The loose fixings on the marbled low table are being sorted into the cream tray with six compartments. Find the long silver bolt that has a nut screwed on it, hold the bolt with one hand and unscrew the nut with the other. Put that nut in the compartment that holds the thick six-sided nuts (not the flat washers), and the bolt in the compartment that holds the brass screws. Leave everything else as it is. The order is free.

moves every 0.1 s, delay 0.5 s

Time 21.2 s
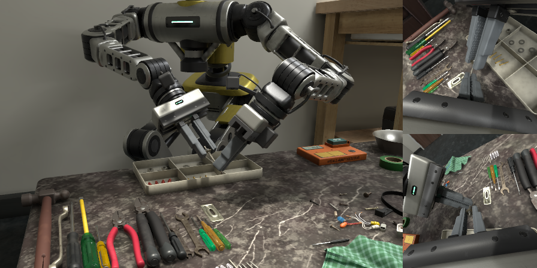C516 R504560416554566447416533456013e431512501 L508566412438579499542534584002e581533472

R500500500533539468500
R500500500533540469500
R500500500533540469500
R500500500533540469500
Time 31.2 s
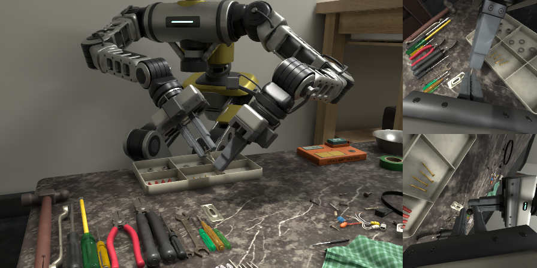C516 R503560416554566447582445516015e431515502 L508566412438579499542534584002e581533472

R500499501467460532500
R500499500467460532500
R500500500467460532500
R500500501467460531500
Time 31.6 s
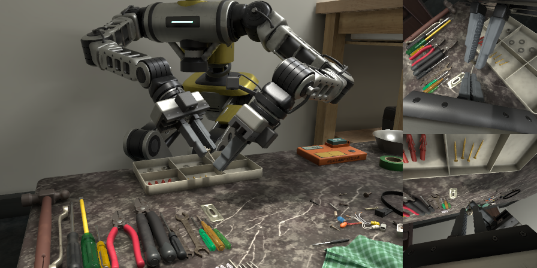C516 R503560416554566447566507575015e430513502 L508566412438579499542534584002e581533472

R500500501467460531500
R499500500467460532500 L500500500
R500499500467460532500
R500499500467460532500
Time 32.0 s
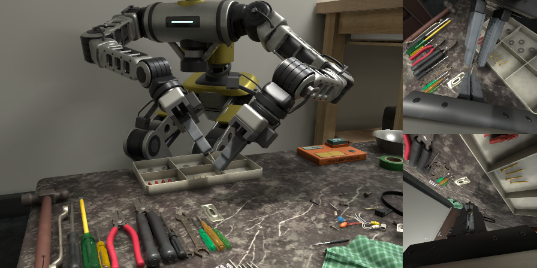C516 R503560416554566447500563578015e430512502 L508566412438579499542534584002e581533472

R500500500467460532500
R499500500469463530500
R499500500480477519500
R499500500493491507500
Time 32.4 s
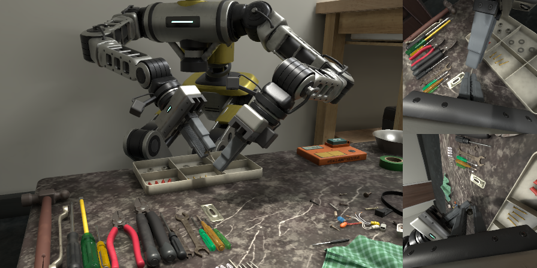C516 R503560416554565447434572522015e430511502 L508566412438579499542534584002e581533472

hold
R500500500500500500500
R500500500502503498510
R500500500513517487508
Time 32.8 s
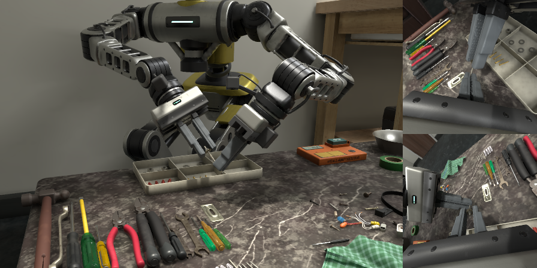C516 R503560416554566447417531454015e430511501 L508566412438579499542534584002e581533472

R499500500526531475500
R500500501532538469500
R500500500533540468500
R501500500533540469500
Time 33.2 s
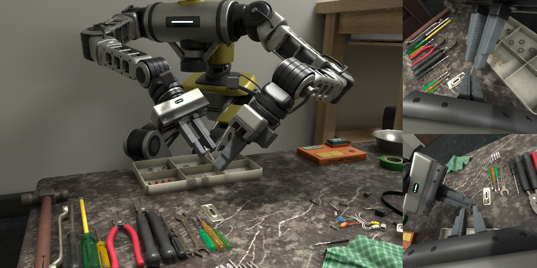C516 R503560416554566447417528451015e430511501 L508566412438579499542534584002e581533472

R500500500534540468500
R500500500533540468500
R499500500533540468500
R500500501533540468500
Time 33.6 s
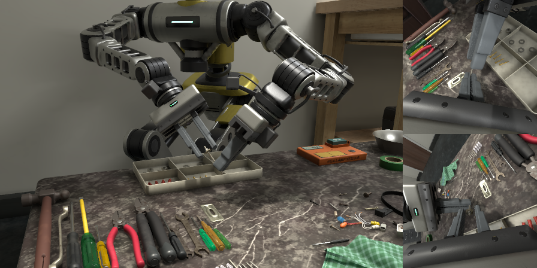C516 R503560416554565447425566506023e430511502 L508566412438579499542534584002e581533472

R500500500533540468500e500500500
R501500500533540468500
R501500500533539468500
R500501500533539469500
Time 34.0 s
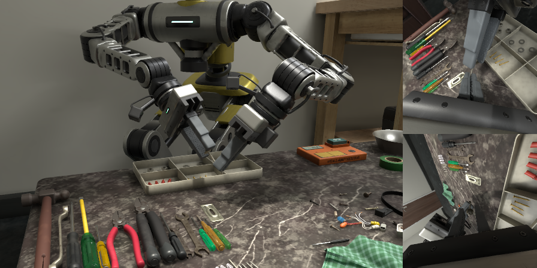C516 R503560416554566447484570570023e430512502 L508566412438579499542534584002e581533472

R500500500533540469500
R500500500534540468500
R500500500534540468500
R500500500533540468500
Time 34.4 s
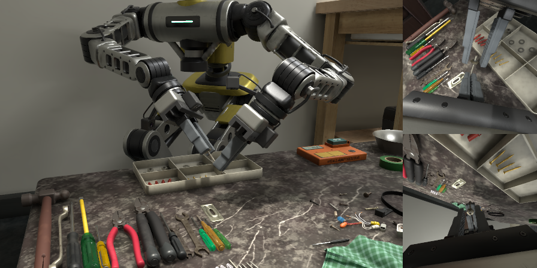C516 R503560416554565447555521581023e430513502 L508566412438579499542534584002e581533472

R501500500533540469500
R499500500533540469500
R500500500533540468500
R500500500533540468500
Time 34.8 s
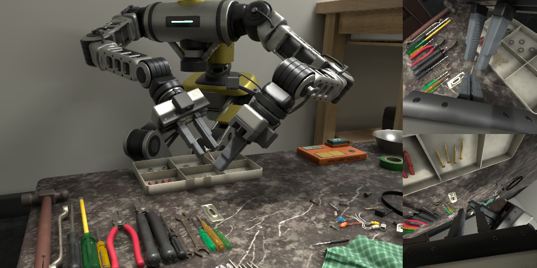C516 R503560416554566447584456532023e430515503 L508566412438579499542534584002e581533472

R500500500533540468500
R500500500534540469500e502504501
R500501500534540469500
R501500500533540468500
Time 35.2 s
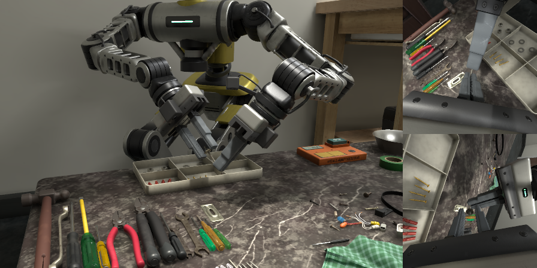C516 R503560416554566447551425459023e430518503 L508566412438579499542534584002e581533472

R500500500530537470500
R500500500520523481500
R500500500508509493500
hold
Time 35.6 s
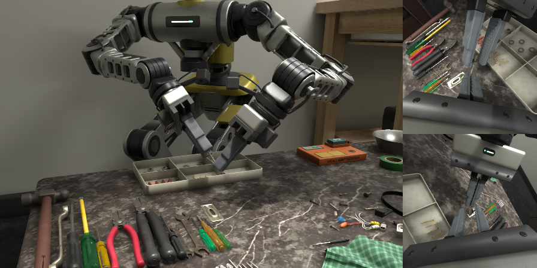C516 R503560416554566447479450416023e431520504 L508566412438579499542534584002e581533472

hold
R500500500486483513477
R500500500472467526500
R500500500467461531500
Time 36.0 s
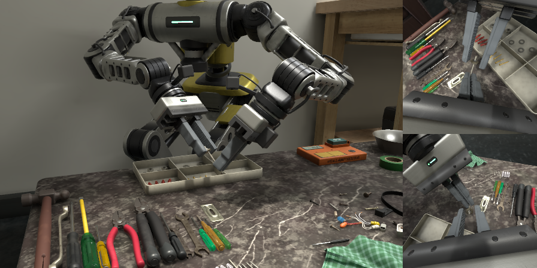C516 R503560416554566447434494425023e432522505 L508566412438579499542534584002e581533472

R500500500467460532500
R500500500467460532500
R500500500467460532500
R500500500467460532500
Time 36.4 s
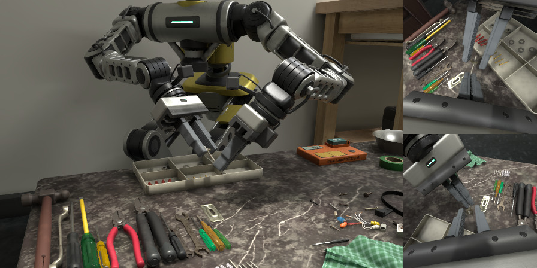C516 R503560416554566447448476418015e432521504 L508566412438579499542534584002e581533472

R500500500467460532500
R500500500467460531500
R500500501467460531500
R500500501467460531500
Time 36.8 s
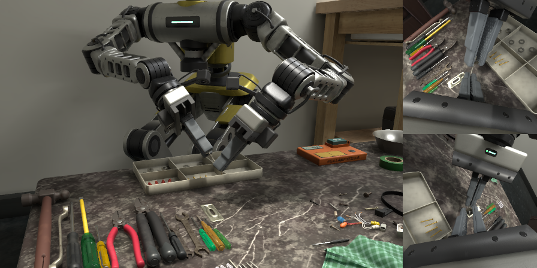C516 R503560416554566447519429432013e431518503 L508566412438579499542534584002e581533472

R500500500466460532500 L500500500500500500500
R500500500467460532500
R500500500467460531500
R500500500467460531500
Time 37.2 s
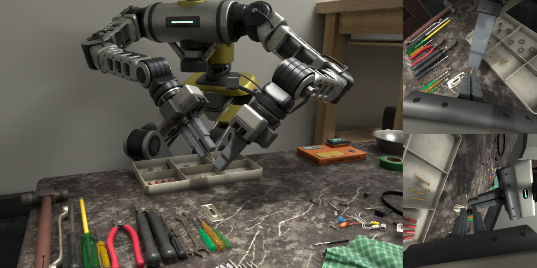C516 R503560416554566447576435497013e430516503 L508566412438579499542534584002e581533472

R499500500467460532500
R499500500467460532500 L500499500
R500500500467460531500
R500500500467460532500
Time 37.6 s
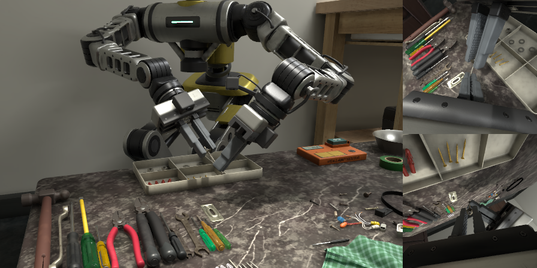C516 R503560416553566447576490564013e430514502 L508566412439579499542534584002e581533472

R499500500467460532500
R499500500467460532500
R499500500467460532500
R500500500467460532500
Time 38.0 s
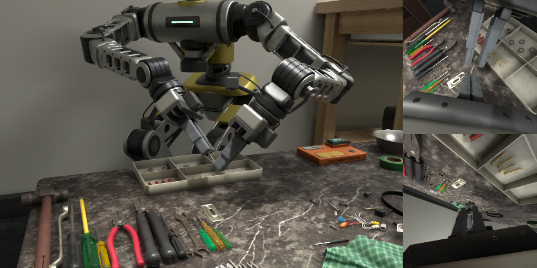C516 R503560416554566447519552583013e430512502 L507566412439579499542534584002e581533472

R500500500467460532500
R500500500467460532500
R500500500469463529500
R500500500481476518500
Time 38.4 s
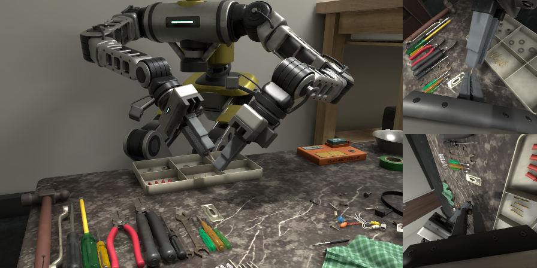C516 R503560417554566447447575540013e430511502 L507566412438579499542534584002e581533472

R500500500493491507500
hold
hold
R500500500513516487510
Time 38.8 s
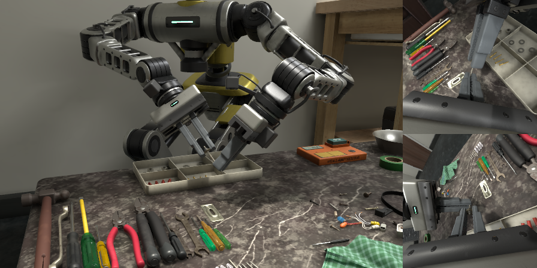C516 R503560417554566447416542467013e430511501 L507566412438579499542534584002e581533472

R500500500527533474500
R500500500533540469500
R500500500533540469500
R500500500533539468500
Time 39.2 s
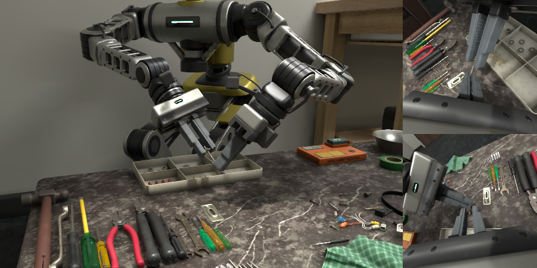C516 R503560417554566447418528451013e430511501 L508566412438579499542534584002e581533472

R500500500533539468500
R500500500534540468500
R500500500533540468500
R500500500533540469500e500499500
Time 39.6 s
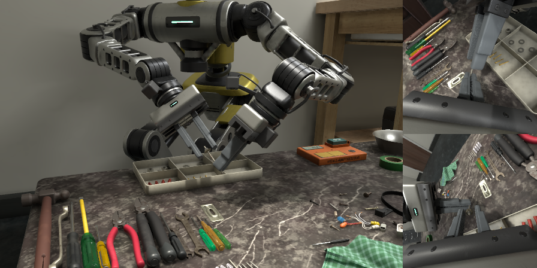C516 R503560416553566447425566506023e430511502 L508566412438579499542534584002e581533472

R500500500533540469500
R501500500533540468500
R500500500533540468500
R500500500533540468500
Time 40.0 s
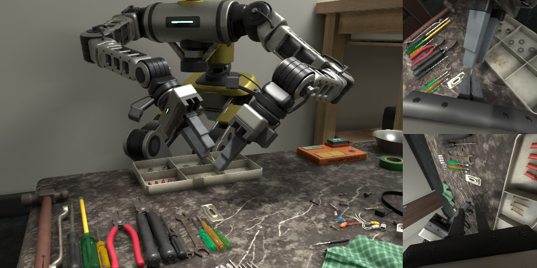C516 R503560416554566447484570570023e430513502 L508566412438579499542534584002e581533472

R500500500533540468500
R500501500533540468500
R500500500533540469500
R500500500533540469500
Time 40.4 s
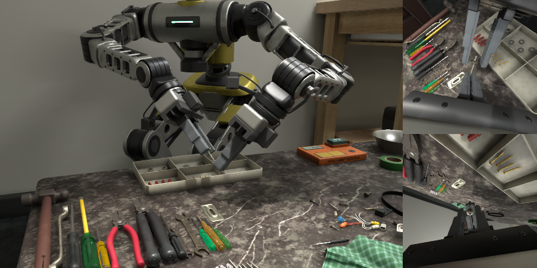C516 R503560416554566447554521581023e430513502 L508566412438579499542534584002e581533472

R501500500533540468500
R500500500533540468500
R500500500533540468500e501504501
R500500500533540468500
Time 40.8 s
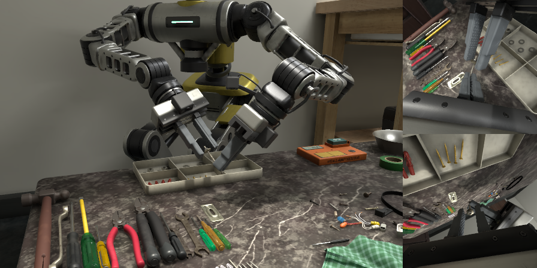C516 R503560416554565447584457532023e430515502 L508566412438579499542534584002e581533472

R500500500533539468500
R500500500533539468500
R500500500534540468500
R500500500534540469500
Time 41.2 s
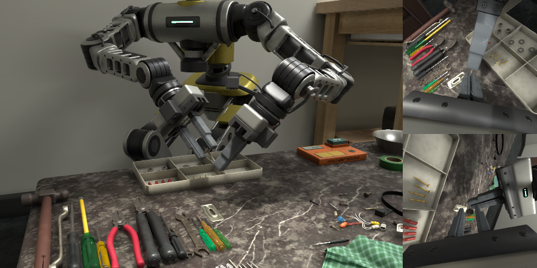C516 R503560416553566447551425459023e430517503 L508566412438579499542534584002e581533472

R500500500531537471500
R500501500519524481500
R500500500507509493500
hold
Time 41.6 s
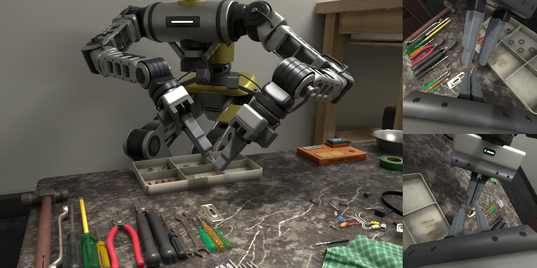C516 R503560416554565447480449416023e431520504 L508566412438579499542534584002e581533472

hold
R501500500486483513477
R501500500473467526500
R500500500467461531500
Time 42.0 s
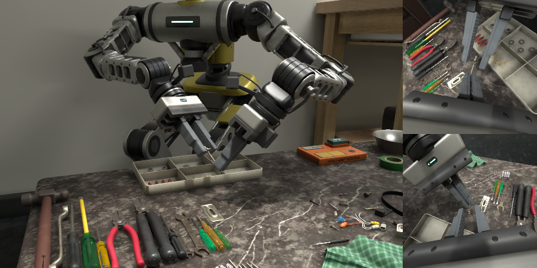C516 R503560416554565447434494425023e432522505 L508566412438579499542534584002e581533472

R500500500467460532500
R500500500467460532500
R500500500467460532500
R500500500467460531500
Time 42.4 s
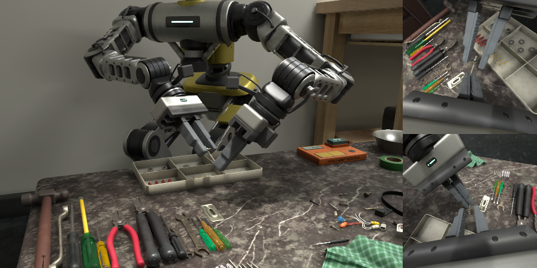C516 R503560416554565447449476418015e432521504 L508566412438579499542534584002e581533472

R500500500467460532500
R500500500467460532500
R500500500466460531500
R500500500467460531500
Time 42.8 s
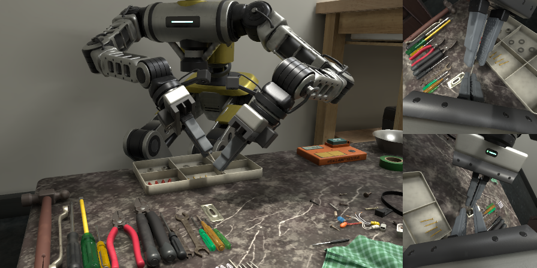C516 R503560416554566447520429432015e431518503 L508566412438579499542534584002e581533472

R500500500467460532500
R500500500467460532500
R500500500467460531500
R499500500467460531500
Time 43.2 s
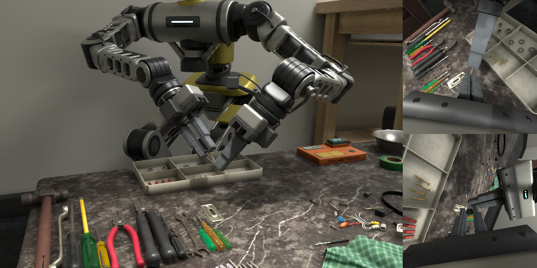C516 R503560416554566447577436497015e430515503 L508566412438579499542534584002e581533472

R499500500467460532500
R500500500466460532500
R500500500467460532500
R500500500467460532500
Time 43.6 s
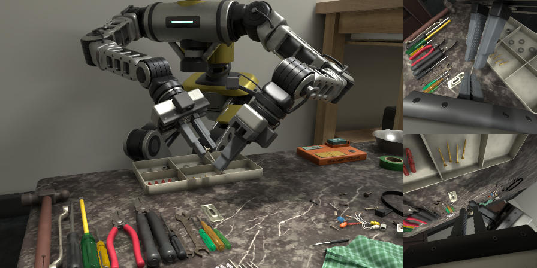C516 R503560416554566447576490565015e430513502 L508566412439579499542534584002e581533472

R500500500467460532500
R499500500467460532500
R499500500467460532500
R500500500467460532500
